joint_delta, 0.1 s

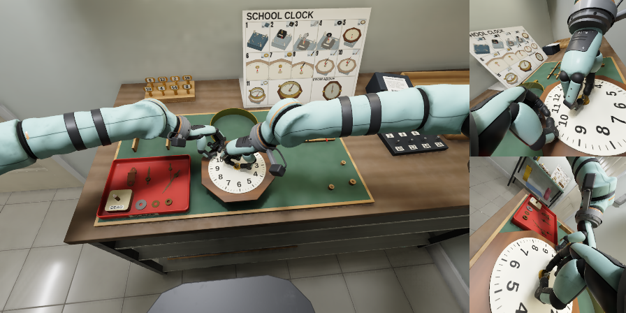R joints 85 56 -86 116 83 -44 30, 438 -44 68, 0 0 -100, 39 92 0, 6, tips 14 26 90, 15 52 91, 5 37 57. L joints 76 49 -77 97 107 -39 29, 483 5 64, -34 -36 -87, -71 70 -1, 0, tips 15 -31 90, 15 -48 91, 5 -37 62. Torso joints 227. Base. Head -5 46. Camera 147 -6 520, 58 -6 -81, -8 -100 1

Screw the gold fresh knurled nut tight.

R456475543566316304947494t501503499i500497499m500500499 L499499500498500501498501t500501500i500500500m500500501 B500500500
